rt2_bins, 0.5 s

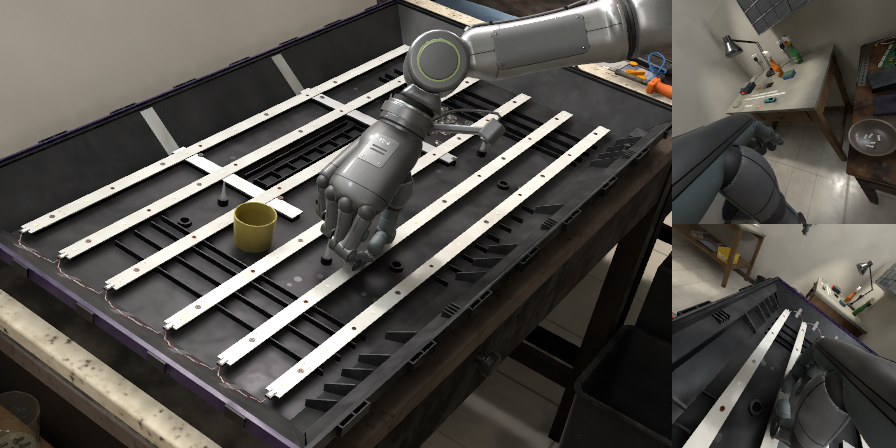R 348 -544 24, 1 2 -100, 71 70 2, 2, tips 21 40 128, 22 68 130, 8 52 85, -11 48 75, -25 47 68. L 729 265 226, 0 0 -100, -100 0 0, 114, tips 18 13 147, 25 -124 148, 5 -124 149, -15 -125 145, -33 -123 122. Camera 589 348 702, -18 -81 -56, -98 13 12

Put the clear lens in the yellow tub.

0 128 127 134 128 128 128 255 128 128 128 128 127 128 128 128 122 127 128 125 128 128 126 128 128 128 128 128 128 0 128 128 128 128 128 128 128 128 128 128 128 128 128 128 128
